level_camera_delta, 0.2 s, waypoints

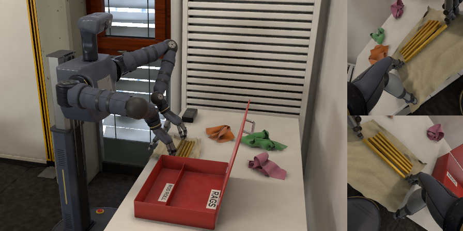R -58 918 1777, -25 97 0, 95 24 -17, 96, tips 15 -12 123, 21 106 124, 4 106 125, -13 107 121, -28 104 102. L 1 928 1996, -3 100 6, -92 -5 38, 96, tips 15 12 123, 21 -106 124, 4 -107 125, -13 -107 122, -28 -104 102. Base. Camera 1747, 0 38 93, 100 0 0

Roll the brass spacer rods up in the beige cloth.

R500500503t500500501i500500501m500500500r500500500l500500500 L499501497t500500500i501500500m500500500l501500500 B500500500
